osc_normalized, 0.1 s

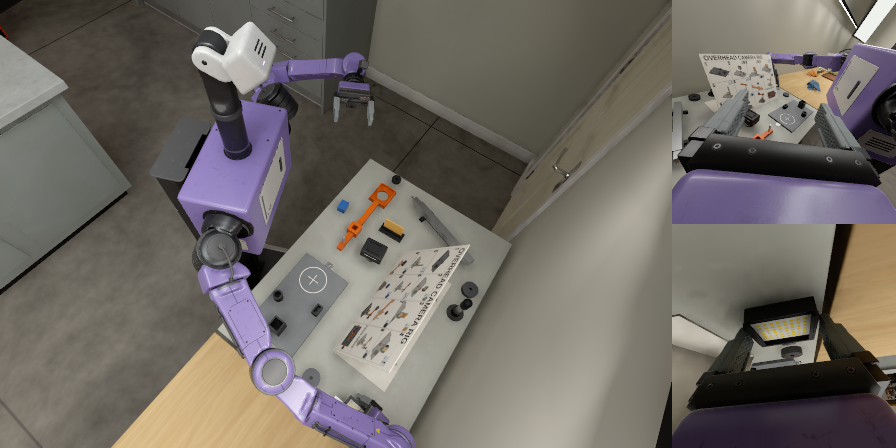R 468 -494 25, -47 24 -85, -46 -89 0, 94. L 297 279 354, 20 -98 -7, -98 -20 8, 94. Base. Camera 370 -528 1166, -5 47 -88, 98 21 5

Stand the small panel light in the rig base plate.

[0.003, 0.000, -0.001, 0.000, 0.000, 0.000, -0.99, 0.000, 0.000, 0.000, 0.000, 0.000, 0.000, -1.00, 0.000, 0.000, 0.000]
